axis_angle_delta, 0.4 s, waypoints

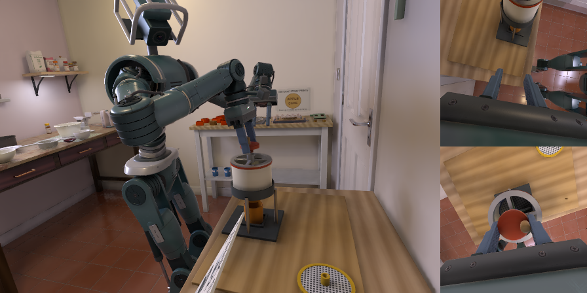R 394 -265 256, 19 -5 -98, -27 -96 -1, 52. L 421 -24 275, -7 -47 -88, -99 16 0, 40. Base. Camera 450 -964 454, -19 94 -27, 98 17 -9

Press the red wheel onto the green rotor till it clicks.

right position: -0.1 -0.1 -1.8; rotation: 0.00 1.00 0.08 0.8; gripper: 4.2
left position: 0.1 -0.1 -0.1; rotation: 0.63 0.78 0.05 0.1
base: 0.0 0.0 0.0
